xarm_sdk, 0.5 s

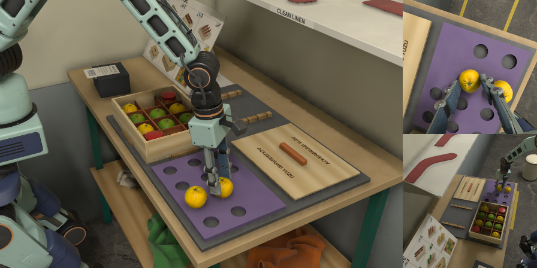R 442 -346 65, 13 -9 -99, -81 -58 -5, 47. Base. Camera 27 -1028 700, 40 74 -54, 88 -47 0
arm.set_servo_cartesian([441.7, -346.1, 65.1, -176.9, -8.5, -54.7])
arm.set_gripper_position(287)
base.move(0.0, 0.0, 0.0)

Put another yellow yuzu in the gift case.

arm.set_servo_cartesian([441.7, -301.4, 112.7, -177.1, -7.4, -55.3])
arm.set_gripper_position(267)
base.move(0.0, -0.2, 0.0)
